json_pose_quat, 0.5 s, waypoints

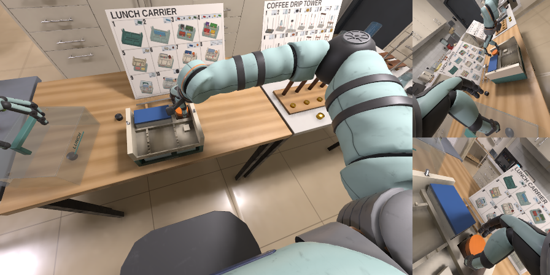R 537 -58 99, 0 0 -100, 96 28 0, 51, tips 13 7 104, 17 71 106, 4 71 105. L 449 282 213, 0 0 -100, -67 74 0, 61, tips 13 -3 104, 18 -76 105, 3 -76 106. Base. Camera 180 -22 509, 47 -19 -86, -28 -96 6
{"right": {"position": [0.537, -0.058, 0.099], "rotation": [0.001, 0.601, 0.799, -0.002], "gripper": 0.051, "thumb": [0.013, 0.007, 0.104], "index": [0.017, 0.071, 0.106], "middle": [0.004, 0.071, 0.105]}, "left": {"position": [0.449, 0.282, 0.213], "rotation": [0.001, 0.361, -0.933, 0.002], "gripper": 0.061, "thumb": [0.013, -0.003, 0.104], "index": [0.018, -0.076, 0.105], "middle": [0.003, -0.076, 0.106]}, "base": [0.000, 0.000, 0.000]}

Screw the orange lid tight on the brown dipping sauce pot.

{"right": {"rotation": [0.000, 0.455, 0.891, 0.004], "gripper": 0.040, "thumb": [0.013, 0.013, 0.104], "index": [0.017, 0.067, 0.106], "middle": [0.004, 0.065, 0.105]}, "left": {"position": [0.449, 0.283, 0.213], "thumb": [0.013, -0.002, 0.104]}}
